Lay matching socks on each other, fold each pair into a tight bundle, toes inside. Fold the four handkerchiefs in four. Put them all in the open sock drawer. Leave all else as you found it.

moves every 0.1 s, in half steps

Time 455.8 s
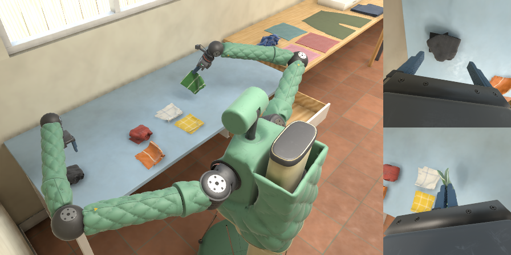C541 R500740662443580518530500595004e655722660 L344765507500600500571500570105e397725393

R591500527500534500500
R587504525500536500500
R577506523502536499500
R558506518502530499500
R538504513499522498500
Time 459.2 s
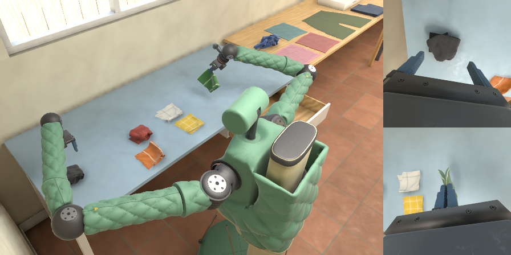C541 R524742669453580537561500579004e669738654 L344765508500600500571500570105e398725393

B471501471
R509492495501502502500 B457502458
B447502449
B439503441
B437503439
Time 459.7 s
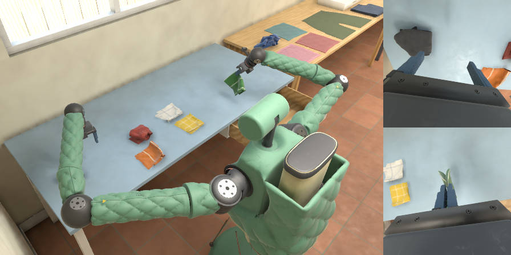C541 R570742659459580544573500568004e711739622 L368764527500600500581500558105e403725405

B439503440
B445503445
B454502454
B468501468
B482500481
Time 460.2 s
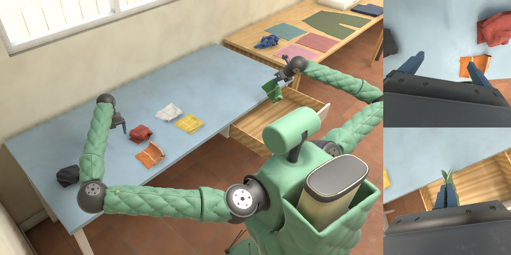C541 R620742639468580550584500554004e751738578 L398764544500600500590500543105e411725420

hold
hold
hold
hold
hold
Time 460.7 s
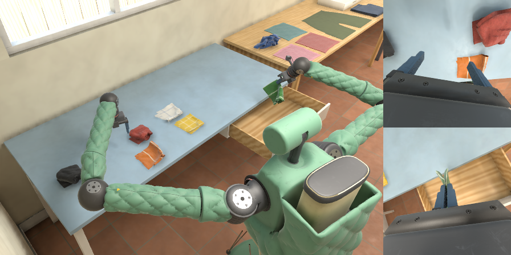C541 R622742638469580551585500553004e754738575 L399765547500600500591500542105e411725421

hold
hold
hold
hold
hold
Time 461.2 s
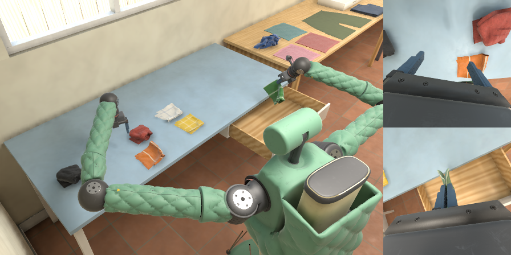C541 R622742638469580551585500553004e754738575 L399765546500600500591500542105e411725421

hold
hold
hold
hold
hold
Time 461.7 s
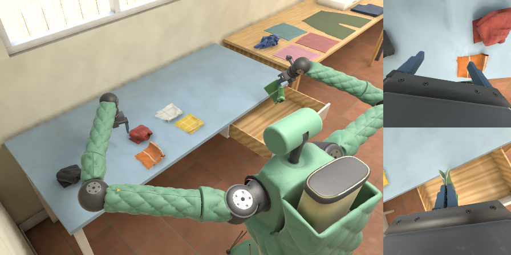C541 R622742638468580551585500553004e754738575 L399765546500600500591500542105e411725420

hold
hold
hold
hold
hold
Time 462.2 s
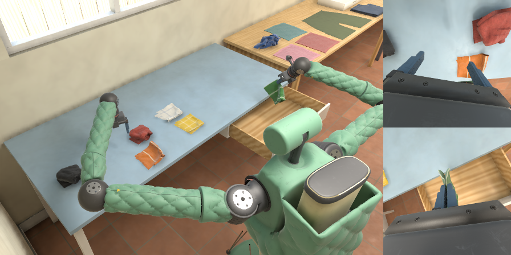C541 R622742638469580551585500553004e754738575 L399765546500600500591500542105e411725420

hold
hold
R515498506500504500500 L495496494500492500500
R531500513500510500500 L490496490500482500500
R550500524500518500500 L482494484500472500500
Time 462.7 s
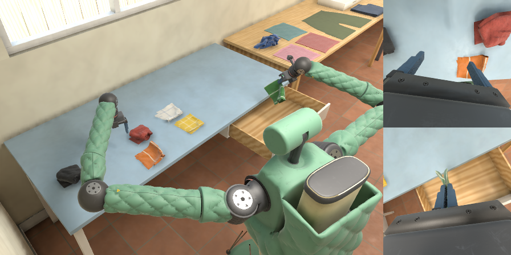C541 R625742639470580551586500551004e755740574 L398765545500600500588500547105e411725420

R562502532500522500500 L477492480500464500500
R567502536500524500500 L475492479500460500500
R568504533500524500500 L475492479500460500500
R566504531503526500500 L475492479500460500500e501498494
R565506530502526499500 L475494479500460500500e502492496
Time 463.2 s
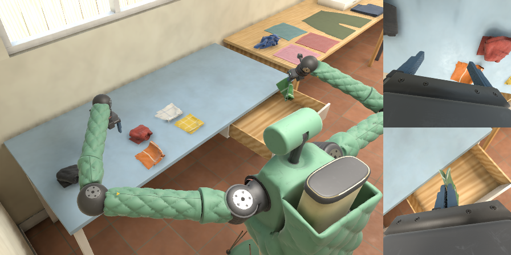C541 R642744648481580557595500532004e759748569 L392763540500600500567500574105e411725416

R564506528500524500500 L475494479500460500500
R560506526500524500500 L474494480500460500500
R560506526502526499500 L472494479500460500500
R556506522502526499500 L475496479500462500500
R556508519500524500500e501514494 L474496477500460500500
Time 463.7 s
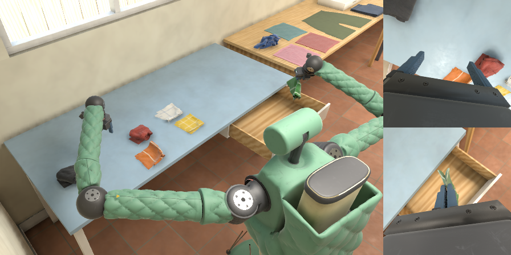C541 R656746655493580560599500512004e761753565 L386763536500600500540500592105e412725413

R552508517500524500500e500514497 L475496479500460500500
R551508515501524502500e500512497 L474496480501460502500
R550512514500524500500e502508496 L474498480500460500500
R544510510502522499500 L475496479500460500500
R543508509502520499500 L475496479500460500500
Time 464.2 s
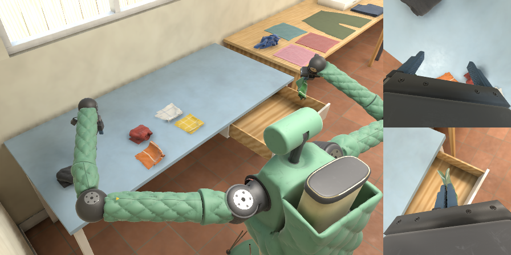C541 R669749659505580560600500491004e762758563 L379762531500600500505500600105e412725410

R545514505500518500500 L474502477500460500500
R542512505500516500500 L472498479500460500500
R541516503500512500500 L474498480500460500500
R544518503500512500500 L471500480500460500500
R545518502500512500500 L472500479500460500500
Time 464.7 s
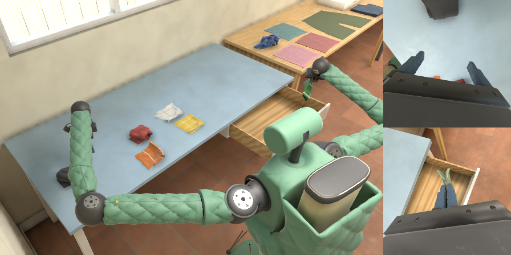C541 R681754661514580558597500476004e764763559 L371763526500600500465500594105e412727407

R540518501502512499500e504518492 L475500479500464500500e500496503
R526512500 L483500485500476500500
R509504498500504500500
hold
hold
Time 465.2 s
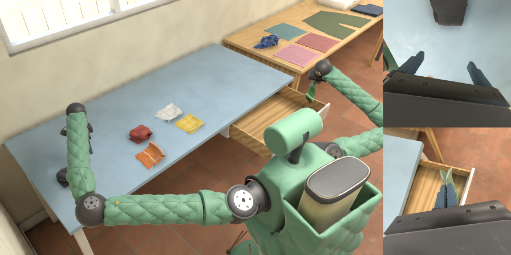C541 R687757661518580557596500470004e765766557 L367763524500600500449500586105e412727406

R502496499
hold
hold
R502496496 L500498497
hold
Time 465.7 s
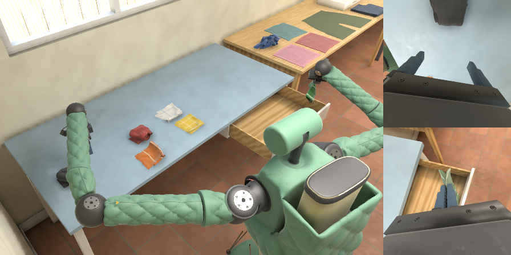C541 R687757661518580557596500470004e765766557 L367763523500600500450500586105e412727406

R500496497
hold
hold
hold
R516506497500504500500 L490500490500482500500
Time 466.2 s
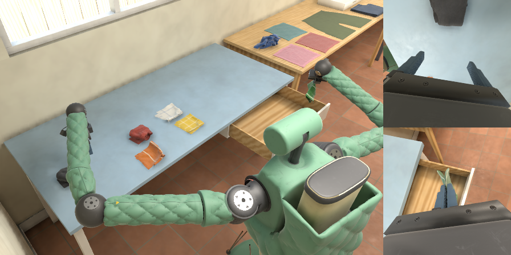C541 R687757661518580557596500470004e765766557 L367763523500600500450500586105e412727406

R530516499500510500500 L479500484500466500500
R537522498500512500500 L472502479500460500500
R534522498500512500500 L474500480500460500500
R533522499500514500500 L474502477500460500500
R527520499500514500500 L475502479500460500500
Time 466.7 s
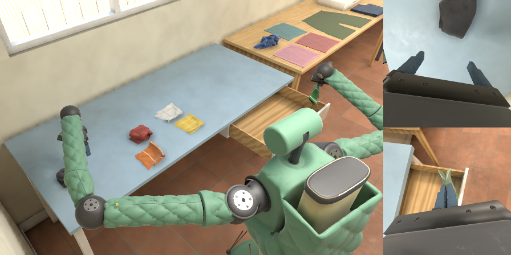C541 R694762661523580556593500462004e766770553 L362764520500600500427500568105e412728405

R522518498500512500500e499508498 L477502480500460500500e501498502
R519518498502512499500 L478500482500458500500e501494502
R514518499500510500500 L481498482500460500500
R512518498500506500500e505488496 L482500481500460500500
R507516499500504500500e508486494 L482502481500460500500
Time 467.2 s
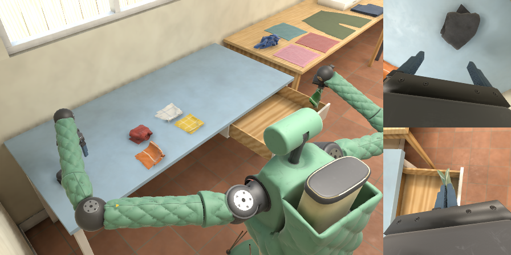C541 R699768661528580553588500453004e767772551 L355765515500600500406500534105e413728403

R507514499e505484496 L482502481500460500500
R506514501 L483500483500460500500
R507514499500502500500 L483500483500460500500
R506512498 L485500484500460500500
R506514498 L483500483500460500500
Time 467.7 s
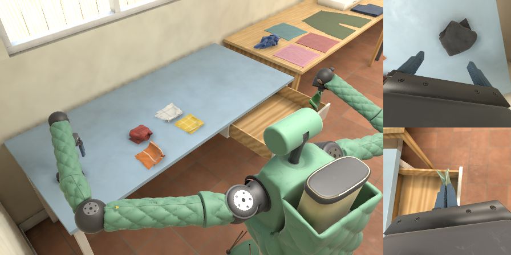C541 R700772662530580552587500451004e768771549 L351766511500600500400500499105e413729402

R504514499500502500500 L486500483500460500500
R504514499 L486500483500460500500
R504512499 L486500483500460500500e499492506
R504514499501502502500 L486500486500460500500e501494504
R504512499 L487498484501460502500e498500504
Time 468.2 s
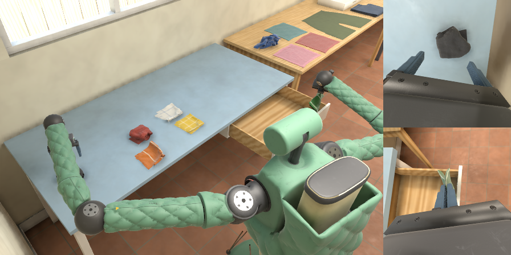C541 R701776662530580552587500451004e768772547 L347767507501600500406501467105e413729400

R504512499500502500500 L487500484500458500500e500502503
R504512499 L487500484500458500500
R502512499 L490502488500462500500
R502508499 L493498488500468500500
R502504499500502500500 L495498491500478500500
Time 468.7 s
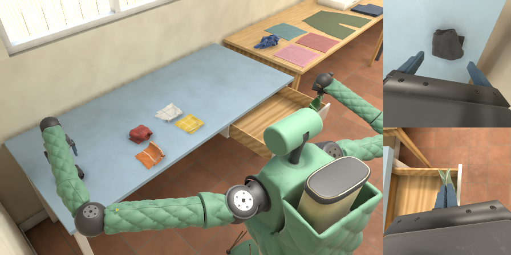C541 R702780662531580552586500449004e769773546 L344767504500600500425500434105e413729399

L498498494500488500500
R502500499
hold
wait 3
R500498497
hold
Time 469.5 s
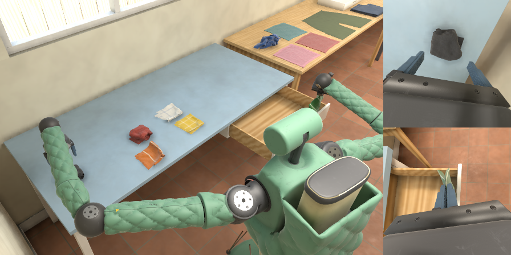C541 R702780662531580552586500449004e769772546 L343767503500600500428500430105e413730399

hold
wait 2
R498492501
R493484503
R485476510500504500500
R477476513
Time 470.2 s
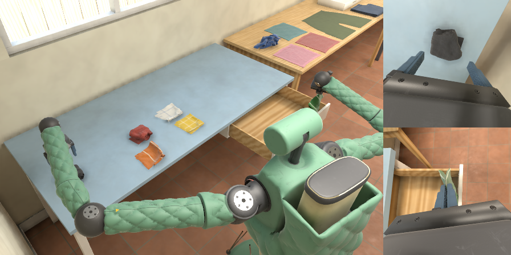C541 R699777663532580551585500447004e768770549 L343767503500600500428500430105e413730399

R471486518e486472540
R471500521501502502500
R477508516
R485512510
R493506503
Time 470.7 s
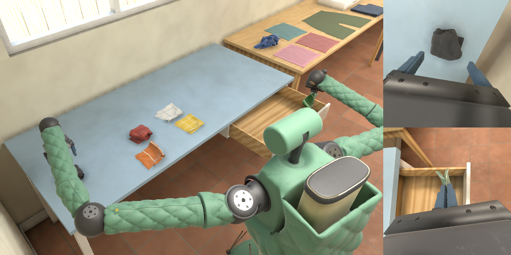C541 R694778667532580551584500447004e766765555 L343768503500600500428500431105e413730399

hold
hold
hold
hold
hold
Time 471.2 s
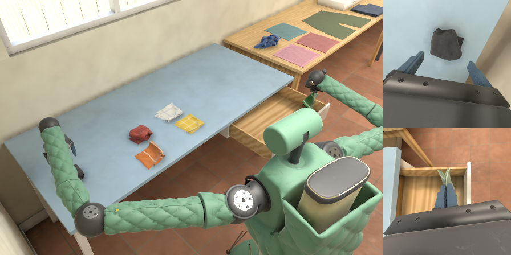C541 R693778668532580551585500447004e766764556 L343767503500600500428500430105e413730399

hold
hold
hold
hold
hold
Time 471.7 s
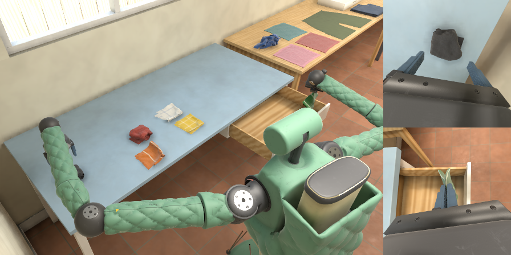C541 R693778668532580551585500447004e766764556 L343767503500600500428500430105e413730399

hold
hold
hold
R503508497
R508522494
R512538490e509494485
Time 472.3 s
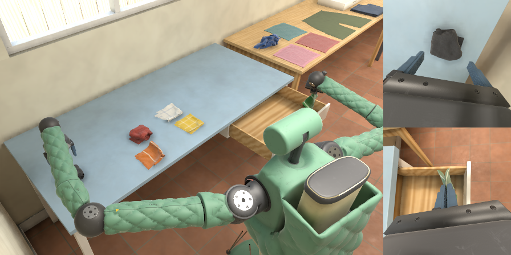C541 R694782667532580551584500447004e766765555 L343768503500600500428500431105e413730399

R514550486
R515554483
R510550484
R491542489497490497500
R468534495498478494500
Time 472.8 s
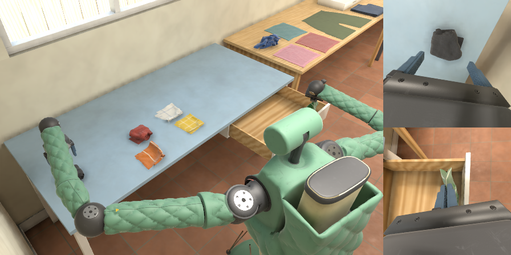C541 R695794664531580552587499450004e769766549 L343767503500600500428500430105e413729399

R453528499495470491500e492486522
R450526499495470491500
R450528499496470488500
R452530498497470487500e490464529
R455532498494470487500e486460534
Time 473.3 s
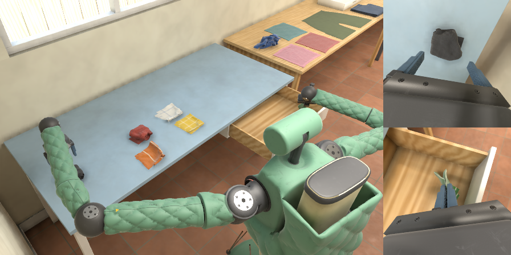C541 R682802664525579556596488475004e767762553 L343767503500600500428500431105e413730399

R456534497492472486500
R455536498489472483500
R456534500489472480500
R459536500489474480500
R459538500489476480500
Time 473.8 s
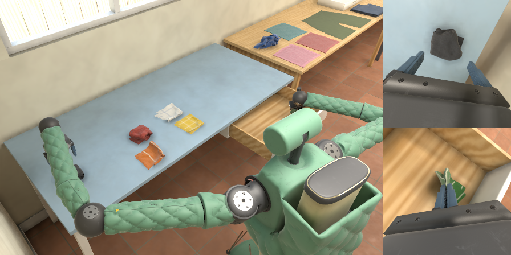C541 R671812664524580554596471501004e762754563 L343768503500600500428500431105e413730399

R460538499486480480500
R458536498486482476500
R460536499486484476500
R459536500486486476500
R460536499486488476500
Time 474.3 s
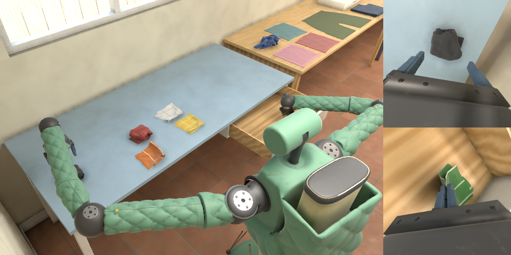C541 R660823664534581548586453519004e751747579 L343768503500600500428500431105e413730399

R460536499486488473500e429484575 Le498498510
R462536497487488472500
R462538497487488472500
R469528499491490476500
R479520499493494482500
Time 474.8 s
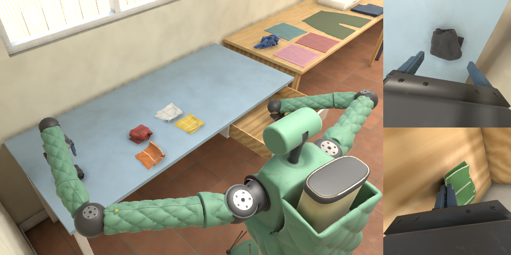C541 R650831664548576544570437533004e735744596 L343768503500600500428500431105e413730398

R492508499
hold
R504498499500500500500
hold
R503498500500500500514
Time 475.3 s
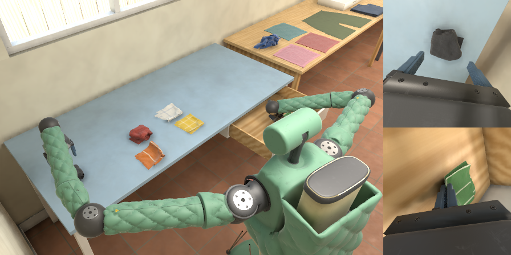C541 R649832664549575544569435534004e732744598 L343768503500600500428500430105e413730398

R504496502
R508492504
hold
R506496501
hold
hold
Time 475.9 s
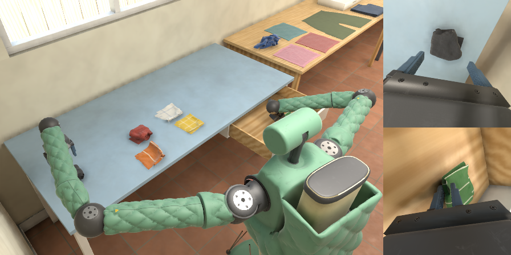C541 R651831665549575543569436534018e733744597 L343768503500600500428500430105e413730398

hold
R494490492
R485482484
R481468482497498503500
R483460483494496505500
R490462488489494512500
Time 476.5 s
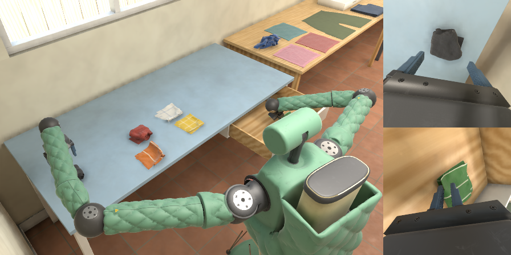C541 R647826662548577543569437536018e734743597 L343768503500600500428500431105e413730398

R497470490483490517500
R503474495479488519500
R505472493478488520500
R505470493478490520500
R502470493478490520500
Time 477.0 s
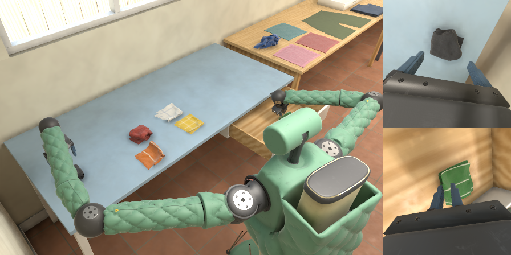C541 R647819660530590532574457552018e742743589 L343767503500600500428500430105e413730398

R505470496478490520500
R507470497477490519500
R513468500477492519500
R515466503477492519500
R518464506477492519500
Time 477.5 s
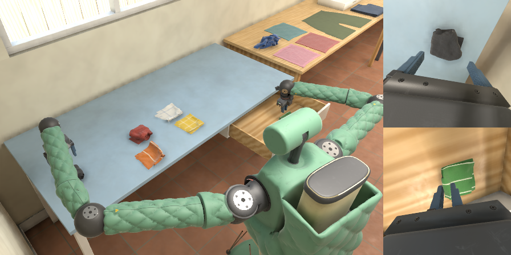C541 R649811660512598514574482564018e748744583 L343768503500600500428500431105e413730398

R519464508478490518500
R516468507481492515500
R514474504486494511500
R508486501492498506500
hold
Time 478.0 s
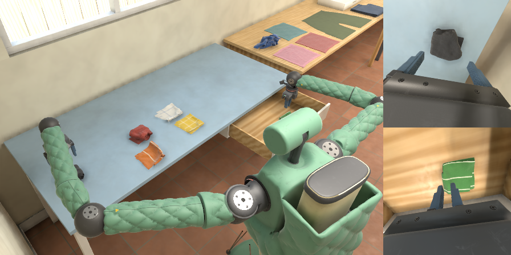C541 R652804661500600500572500570018e750744581 L343768503500600500428500430105e413730398

hold
hold
hold
R502500496500492500503
R505504493500484500505
R505506491500474500500
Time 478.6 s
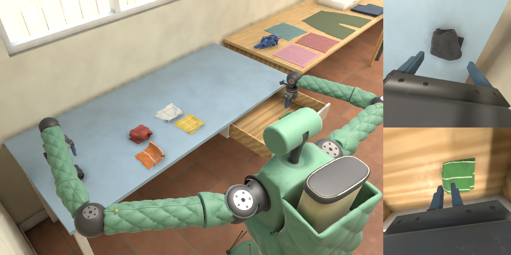C541 R652805661500600500568500574023e750744580 L343768503500600500428500431105e413730399

R506506488500466500503
R504506486500460500500
R506508485500460500503
R506508485500462500500
R507510487500462500503
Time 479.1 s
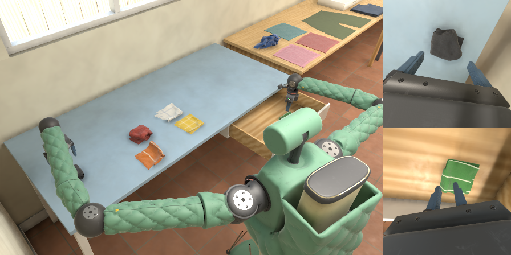C541 R653807657500600500540500592029e752746578 L343768503500600500428500431105e413730398

R506510488500462500500
R506510488500460500503
R506508488500460500500
R506508488500462500503
R504508489500462500500
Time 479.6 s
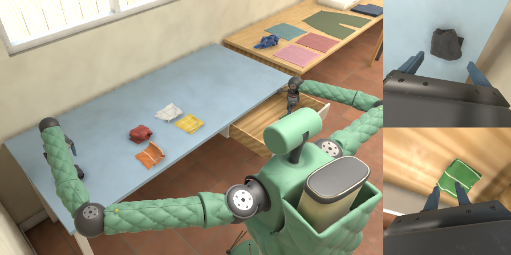C541 R654810655500600500506500600038e754747576 L343768503500600500428500431105e413730399

R505508491500462500503
R505508491500462500500
R505510491500462500503
R507514489498462501500
R507518487498462501500
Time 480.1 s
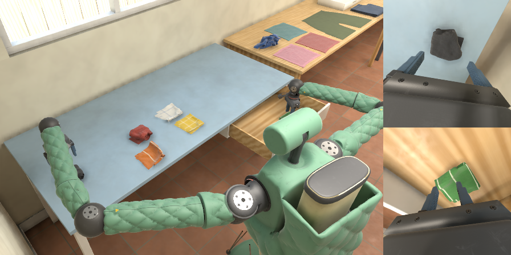C541 R655813653501600500476500597044e755747575 L343768503500600500428500431105e413730399

R509522485501462502500
R510526484501462502504
R510528484500462500500
R507528487500462500500
R507526492500464500500
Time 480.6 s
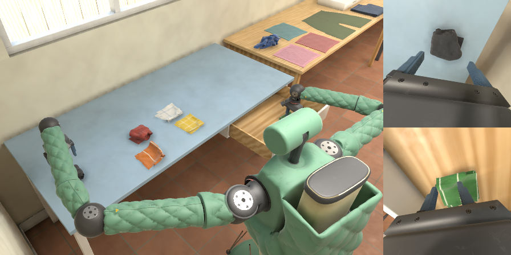C541 R657821649500600500442500581048e757749572 L343767503500600500428500430105e413730399

R506530495500468500500
R510538502500482500500
R512546508500494500503
R511542507
R505532503
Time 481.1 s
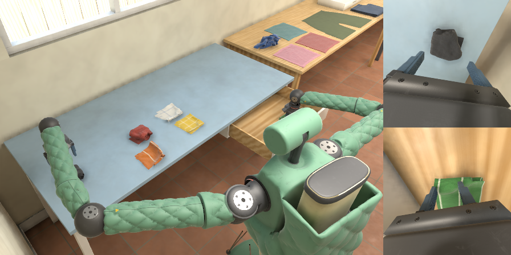C541 R659831650500600500430500572051e756749573 L343768503500600500428500431105e413730399

R503514500
R502504499500500500497
R502498499
hold
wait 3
R502502499
